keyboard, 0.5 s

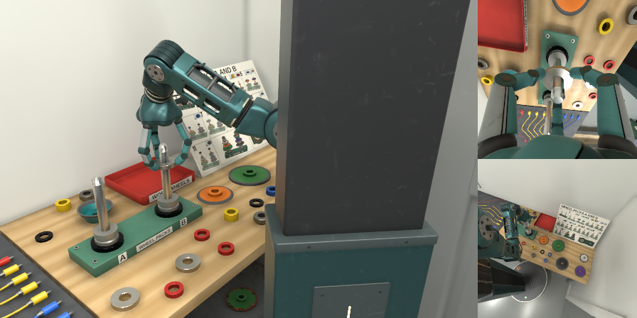R -175 380 839, 1 100 0, 50 -1 -87, 46, tips 0 -31 152, 27 16 152, -27 16 152. Base. Camera 541, 0 41 91, 100 1 0

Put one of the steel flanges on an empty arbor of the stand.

> d1 f45 x15 index 0 1 1
